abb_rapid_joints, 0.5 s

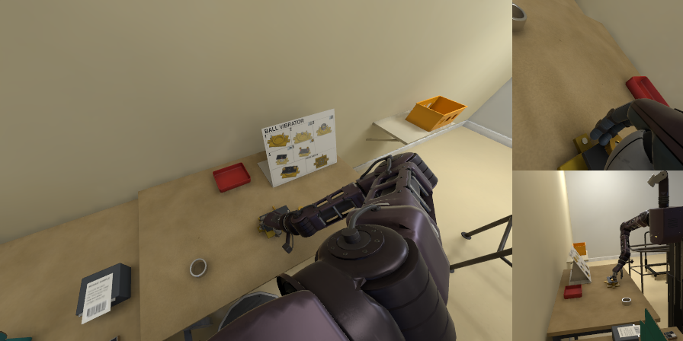R joints 38 75 -101 122 -16 -36 88, 301 -240 63, 1 0 -100, 94 33 1, 45, tips 13 11 104, 20 68 105, 6 71 106, -9 34 55, -18 33 50. Torso joints 847. Base. Head -34 49. Camera 115 -46 716, 55 -37 -75, -56 -83 0
MoveAbsJ [37.9,75.4,-101.4,122.5,-15.7,-36.4,87.9], vmax, fine, tool0;
g_MoveTo 45.3;
Set_thumb [12.7,11.2,104.2];
Set_index [19.8,67.7,105.4];
Set_middle [6.4,70.6,105.6];
Set_ring [-8.7,34.3,55.0];
Set_little [-17.6,32.8,49.9];
Set_torso [847.4];
Set_base [0.0,0.0,0.0];
Set_head [-34.4,48.6];

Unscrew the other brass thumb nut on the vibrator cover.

MoveAbsJ [39.0,78.9,-100.0,116.9,-14.7,-27.1,88.1], vmax, fine, tool0;
g_MoveTo 41.9;
Set_thumb [12.7,11.3,104.2];
Set_index [19.7,68.3,105.4];
Set_middle [4.9,63.7,104.1];
Set_ring [-8.8,34.6,54.8];
Set_little [-17.5,33.3,49.4];
Set_base [-0.1,-0.3,0.0];
Set_head [-34.2,48.6];
